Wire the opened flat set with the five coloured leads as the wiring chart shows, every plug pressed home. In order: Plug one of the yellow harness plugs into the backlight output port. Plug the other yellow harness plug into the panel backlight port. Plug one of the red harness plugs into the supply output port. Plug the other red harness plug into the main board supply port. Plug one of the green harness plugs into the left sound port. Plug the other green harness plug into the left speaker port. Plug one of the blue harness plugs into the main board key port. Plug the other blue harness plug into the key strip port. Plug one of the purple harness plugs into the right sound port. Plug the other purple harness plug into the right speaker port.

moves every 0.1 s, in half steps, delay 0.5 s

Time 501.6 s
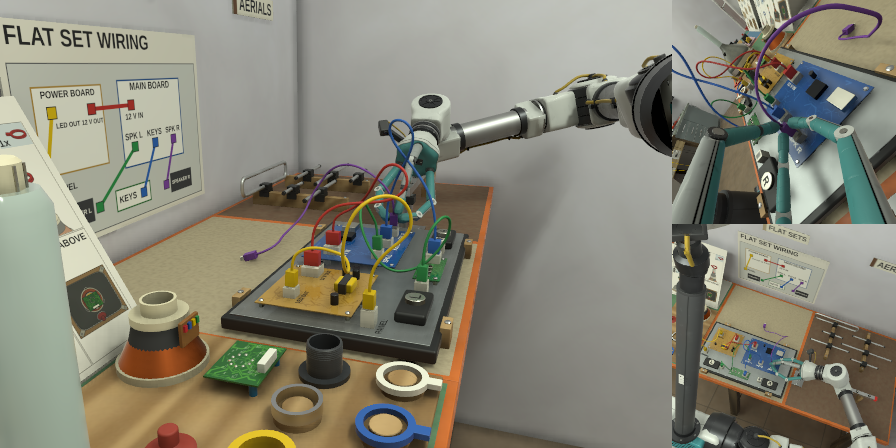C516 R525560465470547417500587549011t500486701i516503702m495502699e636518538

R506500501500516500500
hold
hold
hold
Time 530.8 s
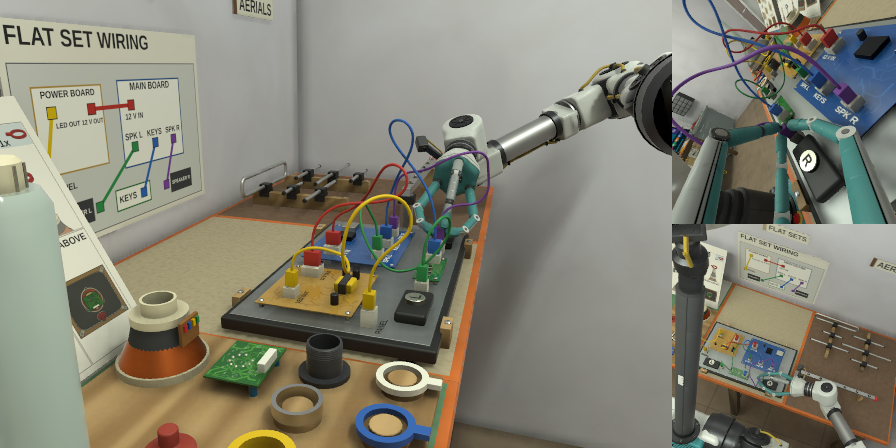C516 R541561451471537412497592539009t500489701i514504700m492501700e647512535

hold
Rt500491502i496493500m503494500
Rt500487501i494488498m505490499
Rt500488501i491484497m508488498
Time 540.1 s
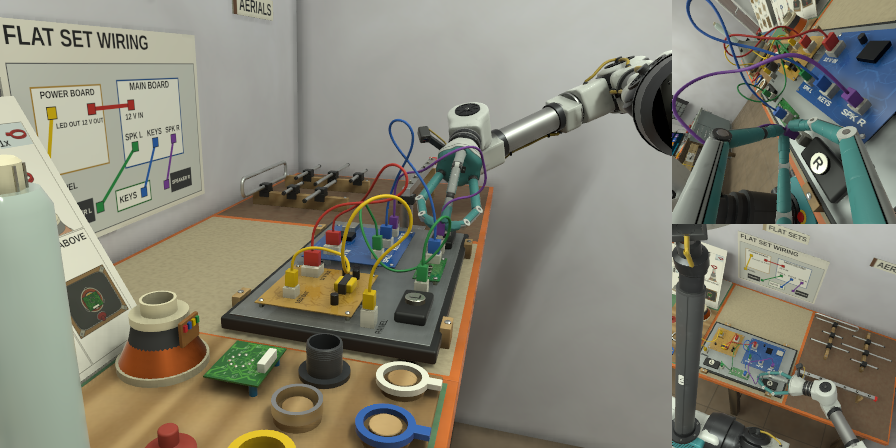C516 R542558450469540414501591542006t500493699i513505700m494504700e649509535

hold
hold
hold
R505504497
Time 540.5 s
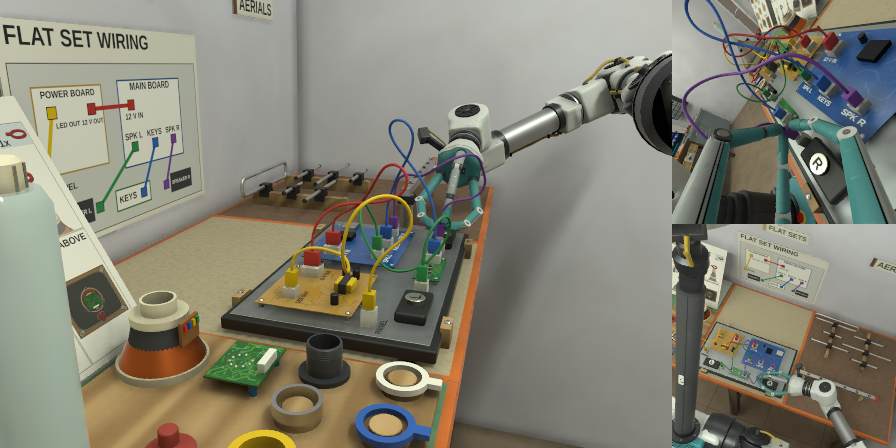C516 R541559450469540414500591542008t500492700i514506701m493503699e649509535

R505506497
R504508499
R504510499
hold
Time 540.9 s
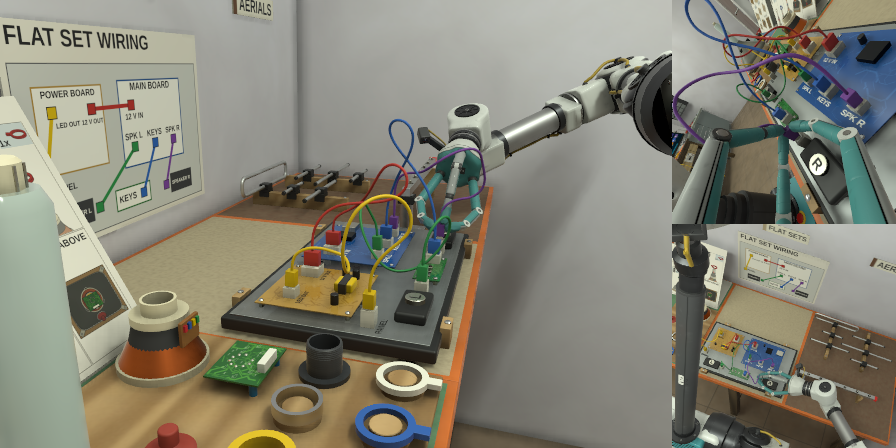C516 R541559450469540414500591542007t500494699i513507700m492503699e649509535

R505508497
hold
hold
R505508497
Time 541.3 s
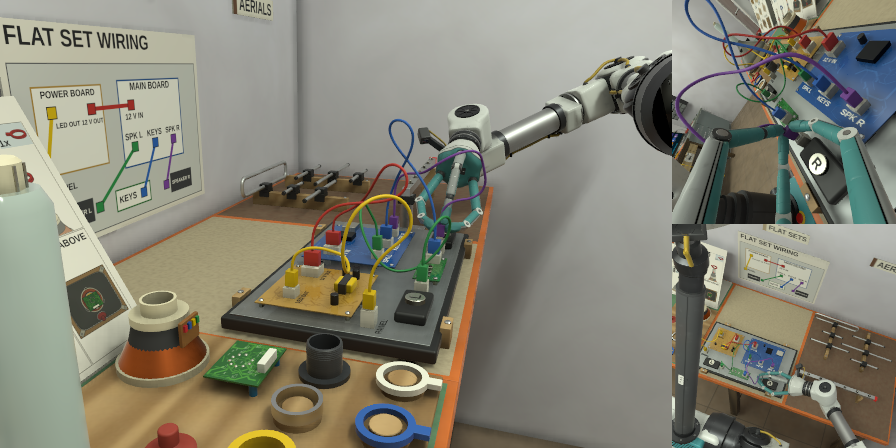C516 R541559450469540414500591542007t500493699i513507700m492503699e649509535

R505510497
R505514497
R504516499
R502516499t500503500i493500498m503502500
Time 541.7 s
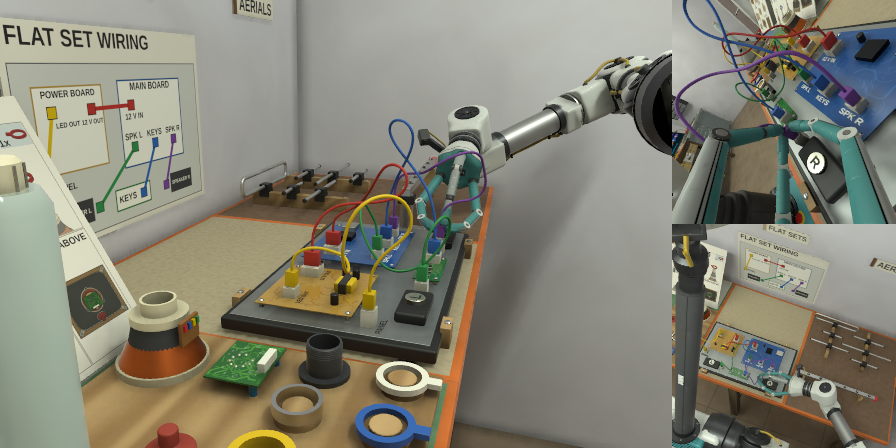C516 R541559451469540414500591542007t500493699i513506700m493503699e649509535

R502514499t500504501i489501498m504503500
R503512497t500507500i485502497m506505500
Rt500511499i480505496m508505500
Rt500515496i477505495m509505499
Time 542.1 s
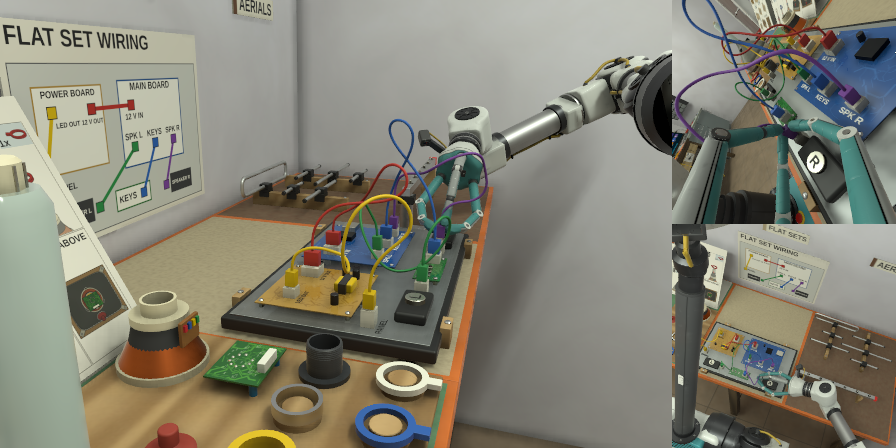C516 R542560451469540414500591542007t500492699i513505700m493502699e649509535

Rt500518493i475503493m510505498
hold
hold
hold
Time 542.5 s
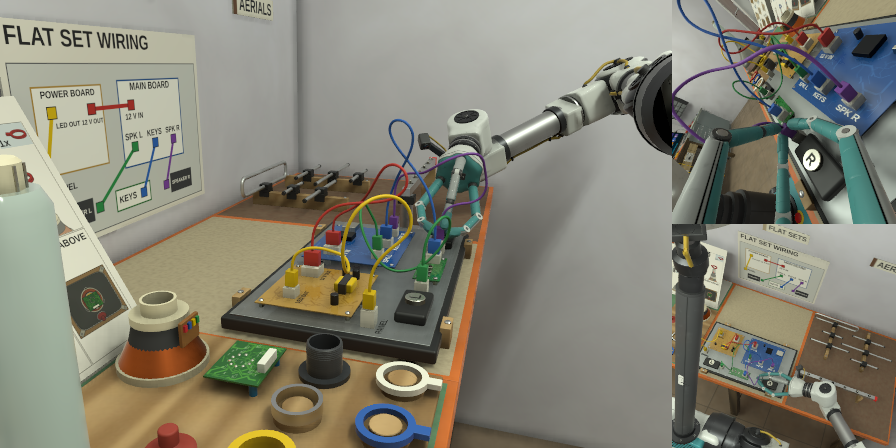C516 R542561451469540414500591542009t500490701i515503700m493503700e649509535

hold
R503512497
R504514499
hold
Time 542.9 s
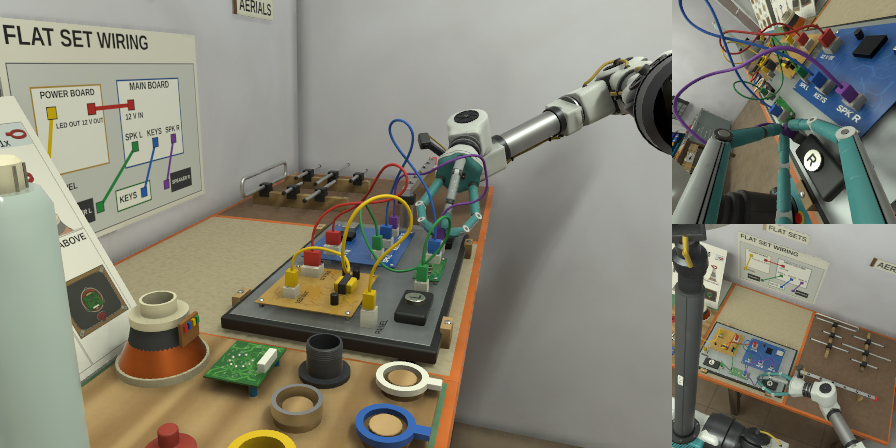C516 R542561451469539413500591542008t500492701i514505701m493504701e649510535

hold
hold
hold
hold
R503510497
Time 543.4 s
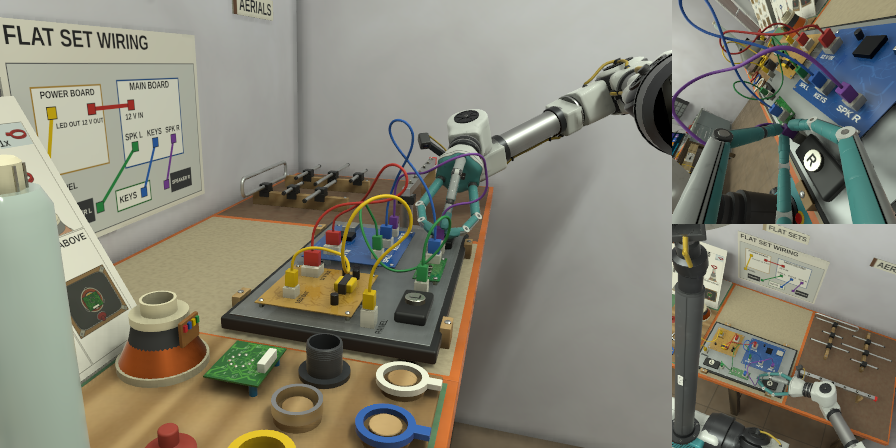C516 R542561451469539413500591541008t500492701i514505701m493504701e649510535

R503504495
R501500494
R501498494
R501498494t500501498i492500497m502497497
Ri489499495m504493496
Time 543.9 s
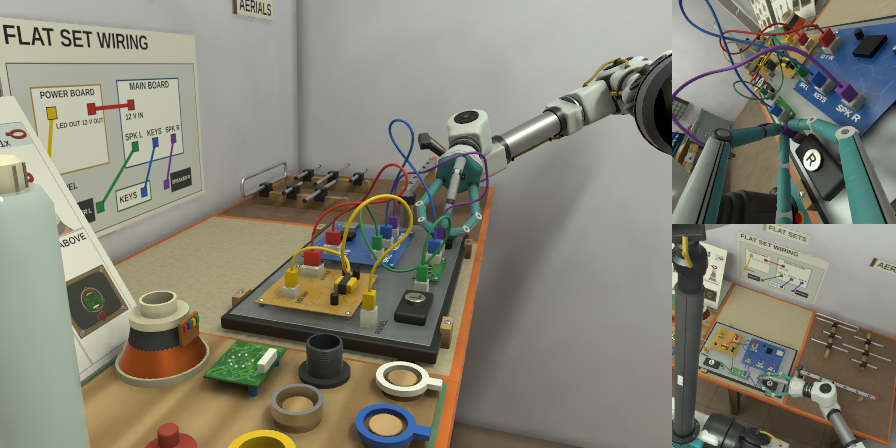C516 R542561451469539413500591541008t500492701i514504701m493504701e649509535

Rt500500498i486498495m505491495
Rt500502499i481498494m507492496
Rt500503499i478498493m509495497
Rt500505500i477499493m510500499
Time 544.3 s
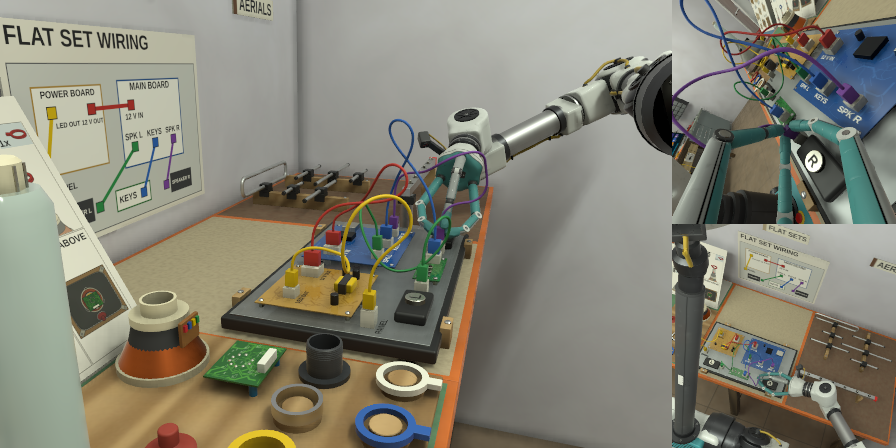C516 R542560451469540414500591542007t500494700i514507701m493506701e649509535

Rt500491500i494499500m502506502
Rt500491498i490499499m503509502
Rt500493497i486498498m504511502
Rt500495500i481498495m506509500
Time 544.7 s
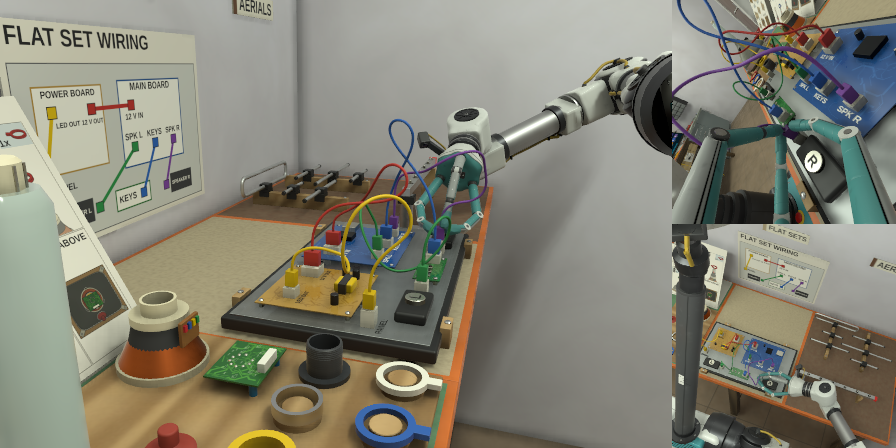C516 R541561451469540414501591542007t500492699i514506700m493499698e649509535

Rt500498502i477498493m507505498
Ri475499492m509500496
hold
hold
hold
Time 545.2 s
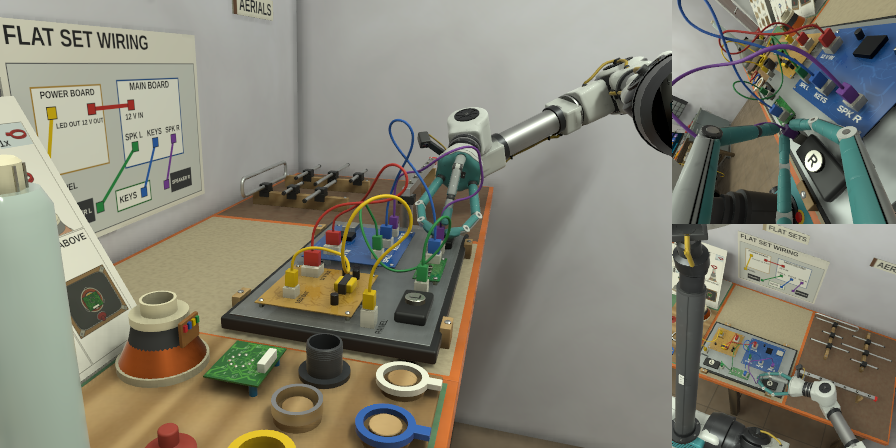C516 R542560451469540414501591542013t500487696i515506701m493506701e649509535

hold
R503496495
R503494495
R501492494
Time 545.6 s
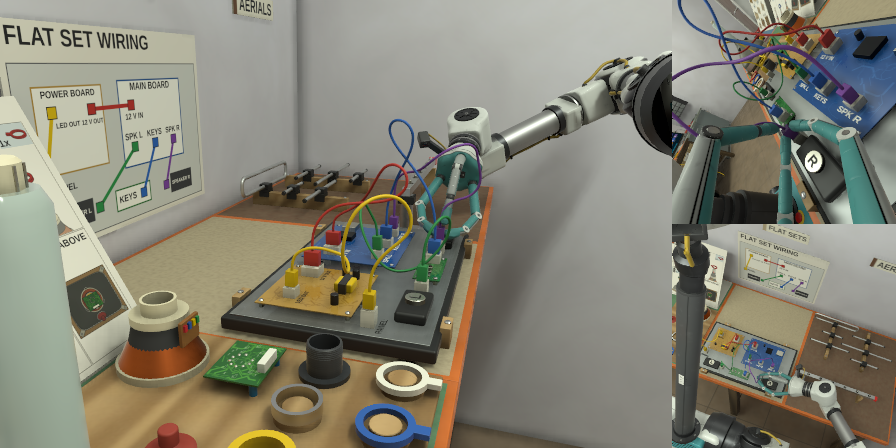C516 R541560451469540414501591542013t500486698i513506701m492507701e649509535

R501490494
hold
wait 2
R503492495
R505490495
